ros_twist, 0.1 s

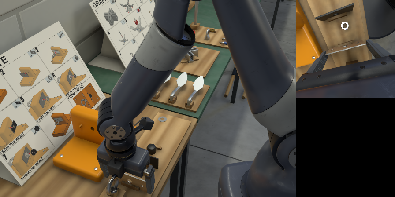R 372 -143 31, -8 -11 -99, -82 58 1, 110. Base. Camera 410 379 666, -14 -79 -59, -98 17 -1

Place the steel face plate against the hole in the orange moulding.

twist: {linear: {x: 0.000, y: 0.000, z: 0.000}, angular: {x: 0.00, y: 0.00, z: 0.00}}
gripper: {position: 0.110}
cmd_vel: {linear: {x: 0.000, y: 0.000}, angular: {z: 0.00}}
